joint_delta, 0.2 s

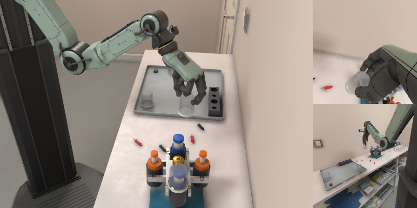R joints -37 25 102 -10 -92 14, 588 364 244, -1 1 -100, 94 34 -1, 43, tips 20 24 149, 31 86 150, 8 86 150, -13 51 67. Torso joints 816. Base. Camera 1317 -233 883, -68 44 -58, 54 84 0

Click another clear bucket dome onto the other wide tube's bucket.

R544516491495495497485t506545484i497476494m499477492r500499501 B500500500
